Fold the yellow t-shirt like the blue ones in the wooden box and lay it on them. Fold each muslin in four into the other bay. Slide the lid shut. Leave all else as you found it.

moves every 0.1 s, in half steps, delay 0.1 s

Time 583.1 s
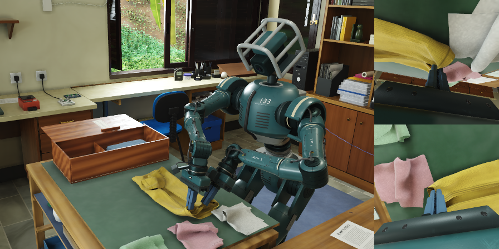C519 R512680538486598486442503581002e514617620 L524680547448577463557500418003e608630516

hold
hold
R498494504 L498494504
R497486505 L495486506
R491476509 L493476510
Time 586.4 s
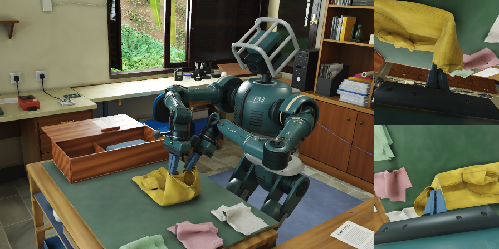C519 R493658565487598486442503581002e490604647 L505657574447577463557500418003e578622534

B500465501
B500465501
B500466500
B500467500
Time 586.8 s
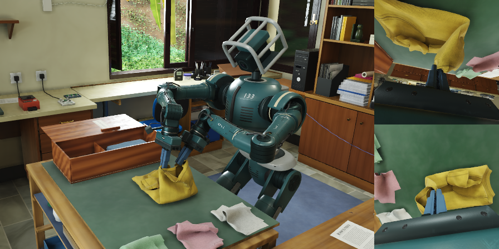C519 R484658577487598486442503581002e481605659 L497657586448577463558500418003e570622546

B500470500
B500474500
B500478500
B500484500
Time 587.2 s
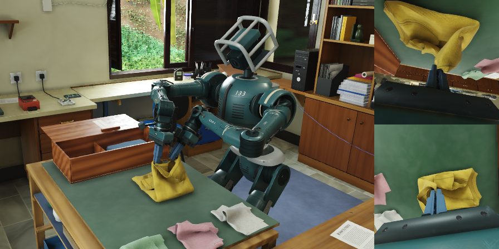C519 R477658587487598486442503581002e474605669 L490657596448577463558500418003e563622556

B500490500
hold
hold
hold
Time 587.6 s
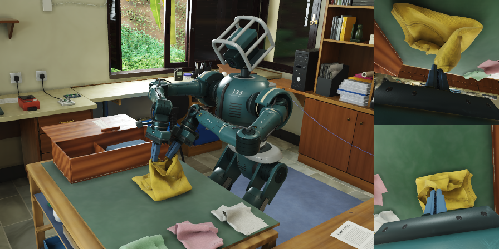C519 R476658589487598486442503581002e473605671 L488657598448577463558500418003e561622558

hold
hold
R495502506 L495502506
R491506513498500499500 L491506513498498499500
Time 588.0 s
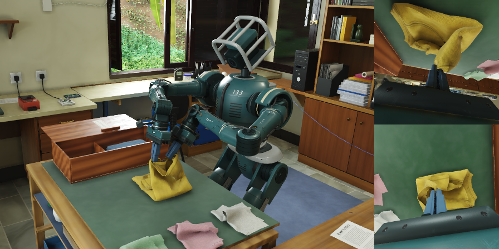C519 R475658589487598486442503581002e473605671 L488657598448577463558500418003e561623558

R485512521496500498500 L485512521
R479516528 L479516528496496498500
R477520533497498496500 L478520531496496498500
R476524535496498496500 L477522533496496498500
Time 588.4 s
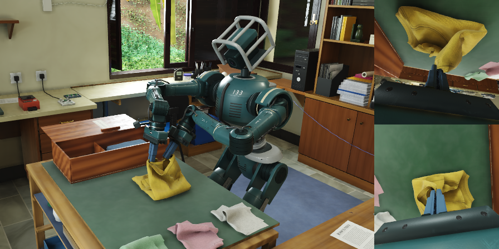C519 R471662595488598484441506581002e468607678 L484661604450577460560497420003e554624564

R475524532 L477524533495496497500
R476526530496500498500 L477526533496496496500
R478528531495498497500 L478528531497496496500
R478530531496498496500 L478528529496496498500e469506536
